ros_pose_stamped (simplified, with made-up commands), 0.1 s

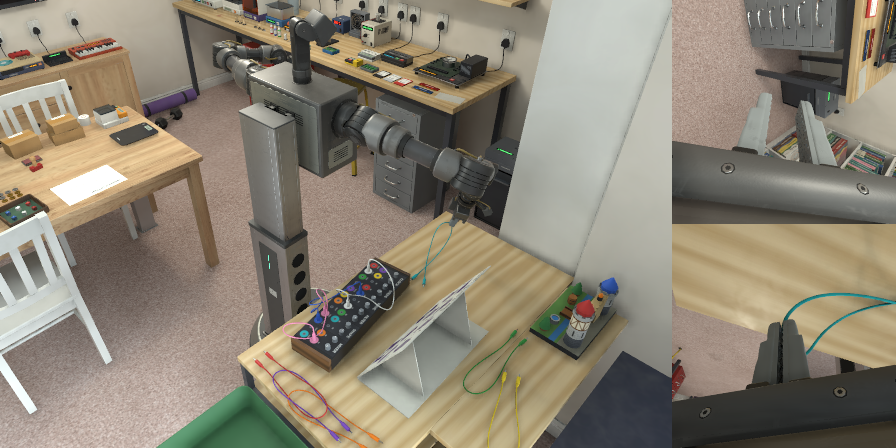R 327 -478 924, 5 32 -95, -86 -46 -21, 2. L 573 500 1087, 71 0 -70, 66 -34 67, 25. Base. Camera -1047 -1239 2115, 56 56 -62, 70 -72 -2
right_pose: {position: {x: 0.3272, y: -0.4780, z: 0.9242}, orientation: {x: -0.854, y: 0.494, z: 0.058, w: 0.155}}
right_gripper: {position: 0.0018}
left_pose: {position: {x: 0.5726, y: 0.4999, z: 1.0870}, orientation: {x: 0.756, y: 0.530, z: 0.314, w: 0.222}}
left_gripper: {position: 0.0246}
base: {forward: 0.0000, left: 0.0000, turn_left: 0.000}

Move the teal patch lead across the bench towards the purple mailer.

right_pose: {position: {x: 0.3501, y: -0.4686, z: 0.8855}, orientation: {x: -0.857, y: 0.491, z: 0.033, w: 0.154}}
right_gripper: {position: 0.0002}
left_pose: {position: {x: 0.5727, y: 0.4999, z: 1.0869}, orientation: {x: 0.756, y: 0.530, z: 0.315, w: 0.222}}
base: {forward: 0.0001, left: 0.0000, turn_left: 0.000}
